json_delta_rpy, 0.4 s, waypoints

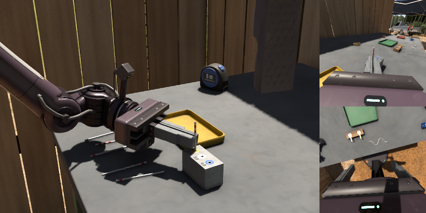R 306 34 312, 0 0 -100, 0 -100 0, 110. L 375 478 60, 71 -70 -10, -70 -71 0, 2. Camera 196 -97 382, 20 90 -40, 97 -23 -3

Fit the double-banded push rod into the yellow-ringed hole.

{"right": {"position": {"x": 0.2, "y": 0.3, "z": -0.1}, "rotation": {"roll": 0.1, "pitch": -0.1, "yaw": 0.0}}, "left": {"position": {"x": 0.0, "y": 0.4, "z": -0.4}, "rotation": {"roll": 0.1, "pitch": 0.1, "yaw": 0.0}, "grip": 0.27}}
